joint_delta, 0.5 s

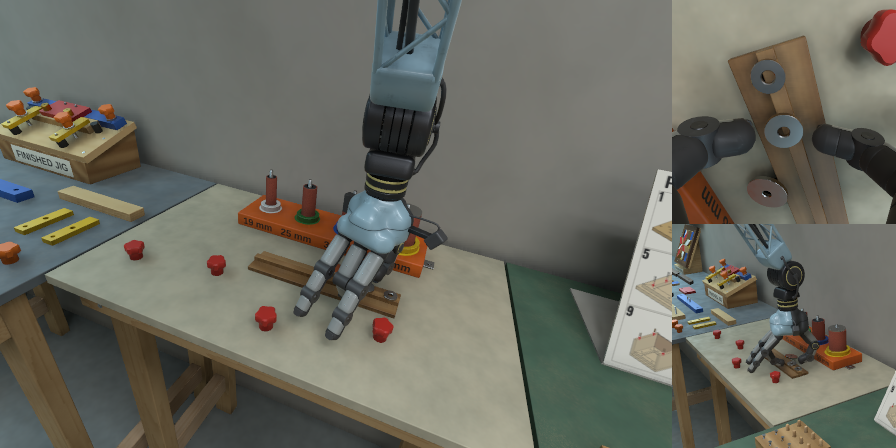R joints 66 47 29 112 -43 32 -154, 498 -422 19, 0 0 -100, -83 56 0, 40, tips 0 -33 158, 30 124 157, 0 31 160, -30 125 157. Torso joints 571. Camera 49 -370 384, 87 2 -49, 9 -99 12

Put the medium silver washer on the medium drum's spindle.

R500500500500500500500483t500508500i500500500m500490500r500500500
